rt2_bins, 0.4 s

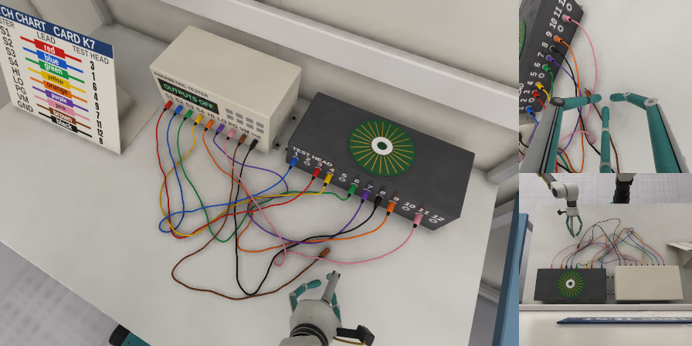R 513 -382 44, 58 -7 -81, -81 4 -59, 20, tips 0 -16 200, 14 8 199, -14 8 199. Base. Camera 386 -288 724, 40 21 -89, 47 -88 0

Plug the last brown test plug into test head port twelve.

0 134 120 129 131 140 162 226 128 128 128 128 128 128 128 128 128 128 128 128
